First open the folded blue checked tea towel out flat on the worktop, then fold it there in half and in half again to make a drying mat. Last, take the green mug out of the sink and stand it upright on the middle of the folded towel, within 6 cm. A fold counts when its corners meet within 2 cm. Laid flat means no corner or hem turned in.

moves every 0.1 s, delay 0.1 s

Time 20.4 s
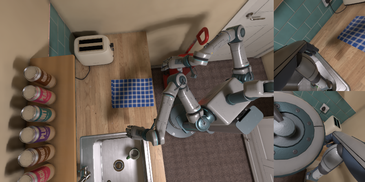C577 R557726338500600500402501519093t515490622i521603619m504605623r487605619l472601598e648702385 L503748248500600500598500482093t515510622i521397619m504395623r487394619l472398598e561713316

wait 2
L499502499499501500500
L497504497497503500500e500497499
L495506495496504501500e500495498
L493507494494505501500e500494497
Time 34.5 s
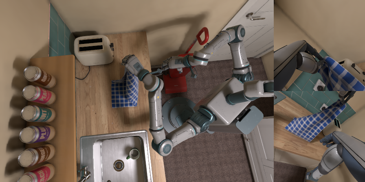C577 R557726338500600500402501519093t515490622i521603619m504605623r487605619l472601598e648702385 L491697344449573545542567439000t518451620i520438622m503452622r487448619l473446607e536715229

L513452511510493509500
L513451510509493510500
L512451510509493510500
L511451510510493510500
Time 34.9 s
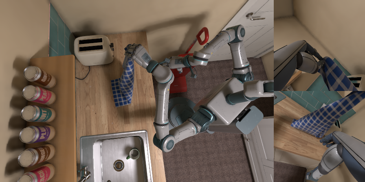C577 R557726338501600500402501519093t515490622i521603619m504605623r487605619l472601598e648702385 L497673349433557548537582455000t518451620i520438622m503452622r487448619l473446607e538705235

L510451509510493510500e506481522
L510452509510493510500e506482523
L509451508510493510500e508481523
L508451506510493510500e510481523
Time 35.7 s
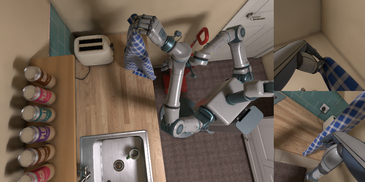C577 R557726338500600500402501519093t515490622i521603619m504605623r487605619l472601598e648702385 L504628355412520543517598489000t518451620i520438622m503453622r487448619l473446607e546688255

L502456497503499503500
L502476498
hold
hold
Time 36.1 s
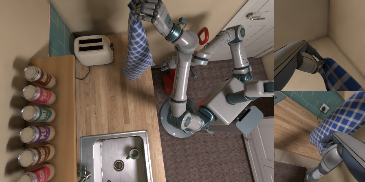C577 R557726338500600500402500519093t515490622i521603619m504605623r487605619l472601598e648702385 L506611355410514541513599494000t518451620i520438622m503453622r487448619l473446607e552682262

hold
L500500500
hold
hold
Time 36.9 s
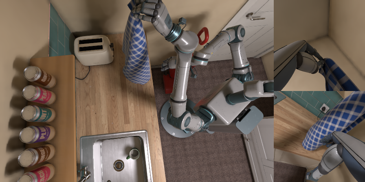C577 R557726338500600499402501519093t515490622i521603619m504605623r487605619l472601598e648702385 L505611355410513542512599494000t518451620i520438622m503453622r487448619l473446607e552682262

hold
hold
hold
hold
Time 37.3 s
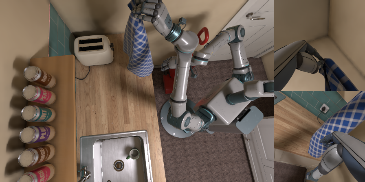C577 R557726338500600499402501519093t515490622i521603619m504605623r487605619l472601598e648702385 L505611355410513542512599494000t518451620i520438622m503453622r487448619l473446607e552682262

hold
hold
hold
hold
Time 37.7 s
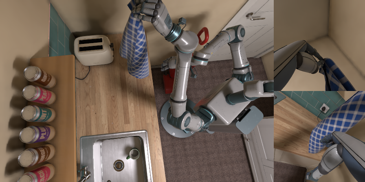C577 R557726338500600499402501519093t515490622i521603619m504605623r487605619l472601598e648702385 L505611355410513542512599494000t518451620i520438622m503453622r487448619l473446607e552682262

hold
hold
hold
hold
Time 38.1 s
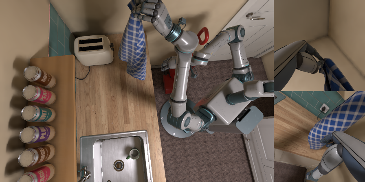C577 R557726338500600499402501519093t515490622i521603619m504605623r487605619l472601598e648702385 L505611355410513542512599494000t518451620i520438622m503453622r487448619l473446607e552682262

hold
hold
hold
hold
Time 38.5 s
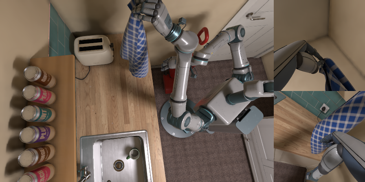C577 R557726338500600499402501519093t515490622i521603619m504605623r487605619l472601598e648702385 L505611355410513542512599494000t518451620i520438622m503453622r487448619l473446607e552682262

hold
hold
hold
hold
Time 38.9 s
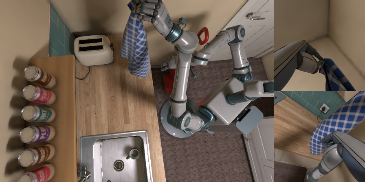C577 R557726338500600499402501519093t515490622i521603619m504605623r487605619l472601598e648702385 L505611355410513542512599494000t518451620i520438622m503453622r487448619l473446607e552682262

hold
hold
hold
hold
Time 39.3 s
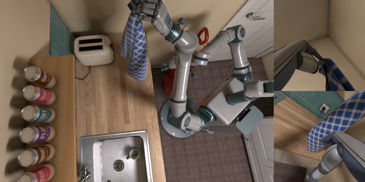C577 R557726338500600499402501519093t515490622i521603619m504605623r487605619l472601598e648702385 L505611355410513542512599494000t518451620i520438622m503453622r487448619l473446607e552682262

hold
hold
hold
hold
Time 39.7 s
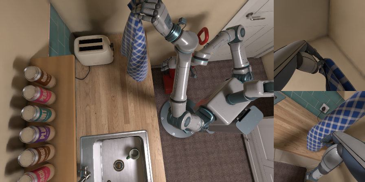C577 R557726338500600499402501519093t515490622i521603619m504605623r487605619l472601598e648702385 L505611355410513542512599494000t518451620i520438622m503453622r487448619l473446607e552682262

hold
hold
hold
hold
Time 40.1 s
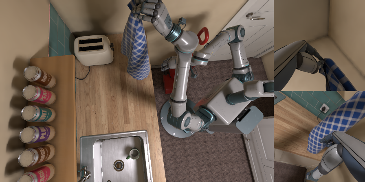C577 R557726338500600499402501519093t515490622i521603619m504605623r487605619l472601598e648702385 L505611355410513542512599494000t518451620i520438622m503453622r487448619l473446607e552682262

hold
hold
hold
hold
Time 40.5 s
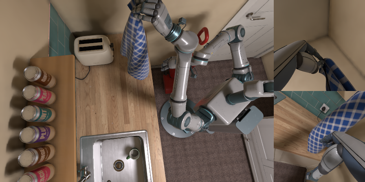C577 R557726338500600499402501519093t515490622i521603619m504605623r487605619l472601598e648702385 L505611355410513542512599494000t518451620i520438622m503453622r487448619l473446607e552682262

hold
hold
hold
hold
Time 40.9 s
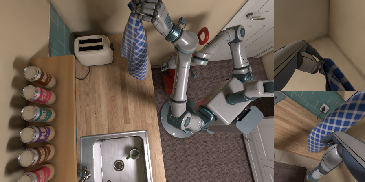C577 R557726338500600499402501519093t515490622i521603619m504605623r487605619l472601598e648702385 L505611355410513542512599494000t518451620i520438622m503453622r487448619l473446607e552682262

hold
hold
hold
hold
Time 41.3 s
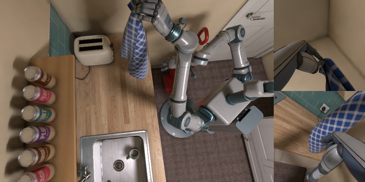C577 R557726338500600499402501519093t515490622i521603619m504605623r487605619l472601598e648702385 L505611355410513542512599494000t518451620i520438622m503453622r487448619l473446607e552682262

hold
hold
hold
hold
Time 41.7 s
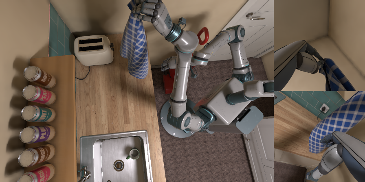C577 R557726338500600499402501519093t515490622i521603619m504605623r487605619l472601598e648702385 L505611355410513542512599494000t518451620i520438622m503453622r487448619l473446607e552682262

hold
L499516486497500495500
L498533471495501490500
L496539463495502488500
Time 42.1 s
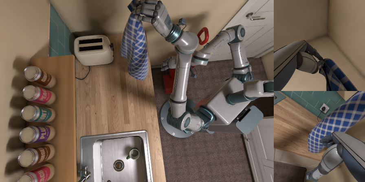C577 R557726338500600499402501519093t515490622i521603619m504605623r487605619l472601598e648702385 L505614353410517541515599492000t518451620i520438622m503453622r487448619l473446607e551683259

L495538463495501488500e486520465
L495538466494501489500e487523468
L494538467494501489500e486528470
L494538465495501490500e487530471
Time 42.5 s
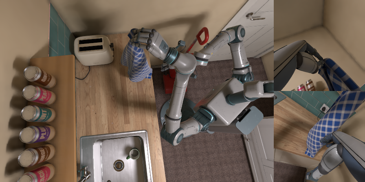C577 R557726337500600500402501519093t515490622i521603619m504605623r487605619l472601598e648702385 L503632337415534541530594485000t518450620i520438622m503453622r487448619l473446607e545692243

L493537464495501490500
L493537463495501491500
L494537464496501491500e494534475
L494538465496501491500e495536477
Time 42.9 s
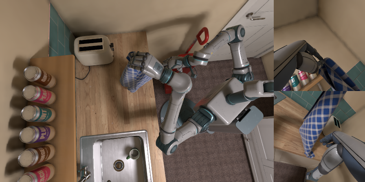C577 R557726338500600499402501519093t515490622i521603619m504605623r487605619l472601598e648702385 L501648321422548539542588477000t518450620i520437622m503453622r487448619l473446607e540705230

L493538465496501492500
L493537464496501492500
L493537463496501492500
L494536464496501493500
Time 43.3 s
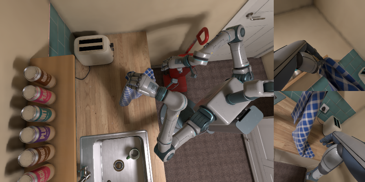C577 R557726338500600499402501519093t515490622i521603619m504605623r487605619l472601598e649702385 L498666305428559538552581472000t518450620i520437622m503453622r487448619l473446607e540721219

L494537465496501493500
L494538465496501492500
L493538464497501493500
L493537464497501494500e517535486
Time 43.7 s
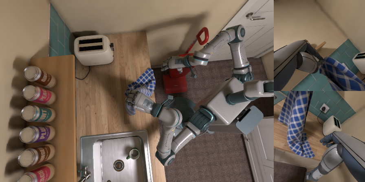C577 R557726338500600499402501519093t515490622i521603619m504605623r487605619l472601598e649702385 L495682290436568535559573467000t518450620i520437622m503453622r487448619l473446607e544737211

L494538464497501494500e520533487
L495538464497500494500
L494538464498500495500
L494539464
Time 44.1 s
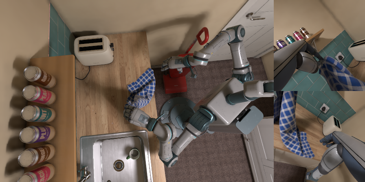C577 R557726338500600499402501519093t515490622i521603619m504605623r487605619l472601598e648702385 L492699274442574533565567463000t518450620i520437622m503453622r487448619l473446607e552754205

L495536467499500499500
L498522480
L499508494
hold
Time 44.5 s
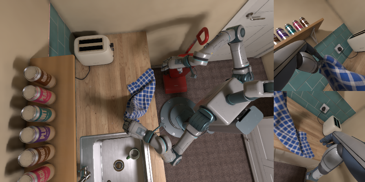C577 R557726338500600500402501519093t515490622i521603619m504605623r487605619l472601598e648702385 L490713260443576532566565463000t518449620i520437622m503453622r487448619l473446607e562768204

hold
hold
hold
hold
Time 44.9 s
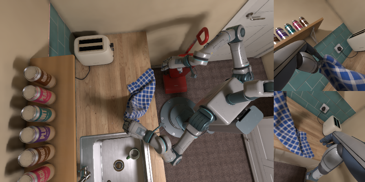C577 R557726338500600499402501519093t515490622i521603619m504605623r487605619l472601598e648702385 L490713261444576532566565462000t518449620i520437622m503453622r487448619l473446607e562768204

L500500499
hold
hold
L499499500
hold
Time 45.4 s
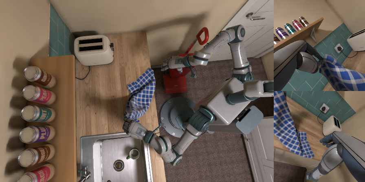C577 R557726338500600499402501519093t515490622i521603619m504605623r487605619l472601598e648702385 L490714260444576531566565462000t518449620i520437622m503453622r487448619l473446607e562768204

hold
hold
hold
hold
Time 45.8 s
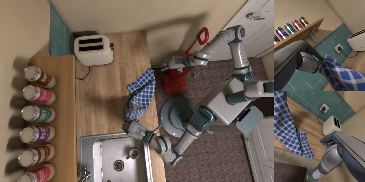C577 R557726338500600499402501519093t515490622i521603619m504605623r487605619l472601598e648702385 L490713260444576532566565462000t518449620i520437622m503453622r487448619l473446607e562768204

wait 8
R497500501500501501500
R491500504500503504500
R482499507501505507500
R472498511501507511500e494500497
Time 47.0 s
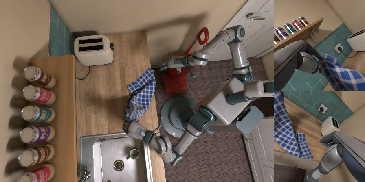C577 R554726339497600500402497522093t515490622i521603619m504605623r487605619l472601598e648702385 L490713260444576532566565462000t518449620i520437622m503453622r487448619l473446607e562768204

R463497514502508515500e493500496
R457495517502509519500e492500495
R453492517502509522500e490501495
R451489516502507525500e489502495
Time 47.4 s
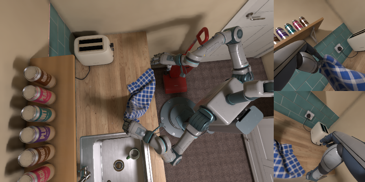C577 R537724346473596504409474533093t515490622i521603619m504605623r487605619l472602598e645702383 L490713260444576531566565462000t518449620i520437622m503453622r487448619l473446607e562768204

R451488512503503527500e488502494
R452488507503499527500e488502493
R456490501503494525500e487502492
R461495492504489523500e487503492
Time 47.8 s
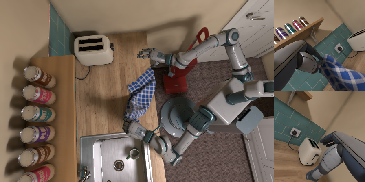C577 R517719351443582509425444535093t515490622i521603619m504605623r487605619l472602598e639703380 L490713260444576531566565462000t518449620i520437622m503453622r487448619l473446607e562768204

R466502484505484519500e486504491
R473512479506481513500e486504491
R480523476507479506500e487504491
R487534475507478499500e488504491
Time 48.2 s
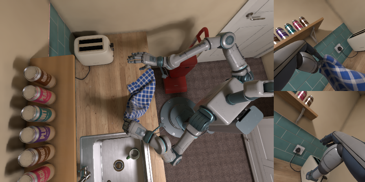C577 R500721343422563497437423511093t515490622i521603619m504605623r487605619l472602598e633704376 L490713260444576531566565462000t518449620i520437622m503453622r487448619l473446607e562768204

R493543479508480493500e488505492
R498550484509482489500e489505492
R503552492509485485500e490504492
R506552500509489483500
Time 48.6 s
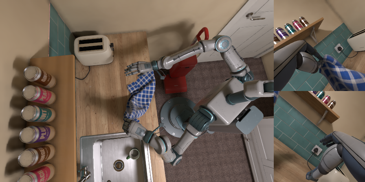C577 R498740334433573484429431482093t515490622i521603619m504605623r487605619l472602598e628705372 L490713260444576531566565462000t518449620i520437622m503453622r487448619l473446607e562768204

R508547505509493484500
R509541509509496485500e494501493
R508534511508498486500e495501494
R506525511507500489500e496501495
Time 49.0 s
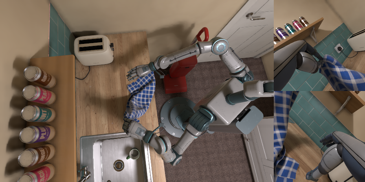C577 R502761337454588489418453467093t515490622i521603619m504605623r487605619l472602598e625707369 L490713260444576531566565462000t518449620i520437622m503453622r487448619l473446607e562768204

R505516507505500493500
R503508504
L501500500
hold
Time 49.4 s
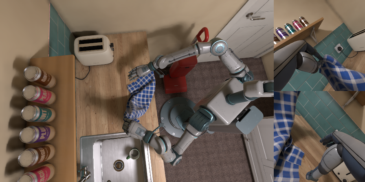C577 R504767340462592494414462464093t515490622i521603619m504605623r487605619l472602598e623707368 L490713260444576532566565462000t518449620i520437622m503453622r487448619l473446607e562768204

hold
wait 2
R497505497t500509500i500492503m500490500r500491500l500493503
R494510495500499500500t500512500i500489503m500488500r500488500l500492504
R492512493500498500500t500511500i500489503m500488500r500489500
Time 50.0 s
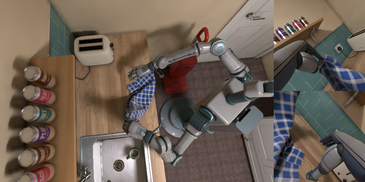C577 R503768339462592494414462464093t515492622i521602619m504604623r488604620l472600599e623708368 L490713260444576531566565462000t518449620i520437622m503453622r487448619l473446607e562768204

R492511493500498501500t500511500i500489502m500488500r500490499
R493511494499498501500t500512500i500490501m500488500r500489500l501495502
R493512494499498501500t500511500i500488501m500488500r500489500l501495502
R493512494500498501500i500487500m500488500r500488500l500494502
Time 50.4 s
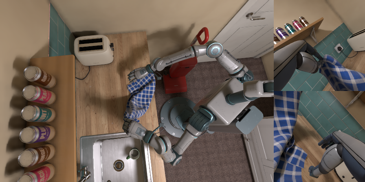C577 R500773336461592493416462462066t515506622i521588623m504587623r488589619l472593603e619714367 L490713260444576531566565462000t518449620i520437622m503453622r487448619l473446607e562768204

R493512493500498501500t500505500i500488500m500488500r500488500l500494502
R493511493500498501500t500505500i500491500m500495500r500489500l500493502
R493511494500498501500t500505500i500494500m500494500r500495500
R494511496499498500500t500507500r500496500l500494502
